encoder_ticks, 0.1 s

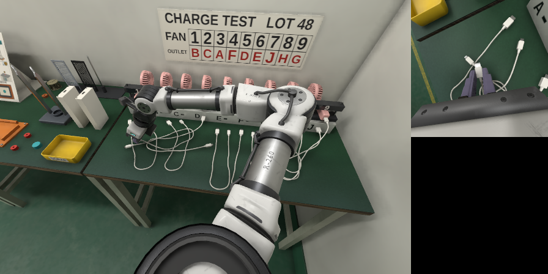R joints 38 98 -97 113 92 -54 6, 706 233 826, 15 42 -90, 94 -35 0, 15. Torso joints 555. Base. Camera 248 -3 1344, 66 -2 -75, -4 -100 0
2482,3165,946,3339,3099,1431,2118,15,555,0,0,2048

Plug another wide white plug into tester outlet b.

2478,3195,921,3348,2995,1450,2381,0,556,0,0,2048
